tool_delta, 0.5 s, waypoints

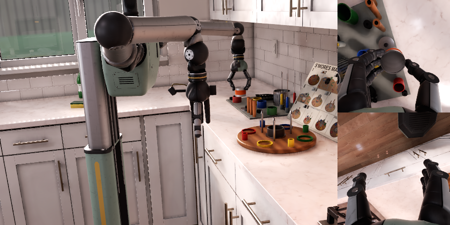R 75 380 1251, 0 100 0, 15 0 99, 126, tips 0 -75 145, 23 74 147, 0 74 147, -23 74 147. L 355 449 2131, -1 97 -22, -97 5 24, 51, tips 0 33 144, 23 -28 146, 0 -35 147, -23 -29 146. Base. Camera 573, -2 26 97, 100 7 0

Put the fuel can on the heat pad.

R500500500500500500500t500500500i500500500m500500500r500500500 L598501519477505598486t500487498i500503499m500514498r500503500 B500500500
